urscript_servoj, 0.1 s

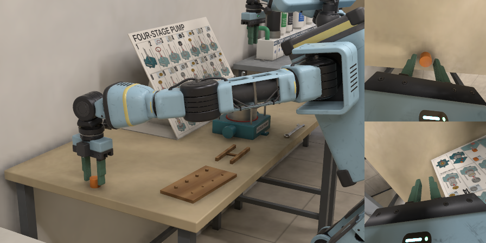R joints 142 55 -99 68 -81 105 25, 559 -468 260, -1 0 -100, 20 98 0, 20. L joints 110 55 -90 48 -89 83 -104, 579 573 24, -1 1 -100, -99 12 1, 44. Torso joints 391. Base. Camera -347 1681 638, 48 -82 -30, -86 -50 0
servoj([2.4818, 0.9574, -1.7361, 1.1862, -1.4088, 1.8341, 0.4335]) # right
rq_move(209) # right
servoj([1.9277, 0.9527, -1.5708, 0.8358, -1.5620, 1.4490, -1.8087]) # left
rq_move(154) # left
set_torso([0.391])
set_base([0.000, 0.000, 0.0000])

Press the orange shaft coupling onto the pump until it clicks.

servoj([1.9080, 0.9501, -1.5696, 0.8335, -1.5619, 1.4257, -1.8087]) # left
rq_move(247) # left
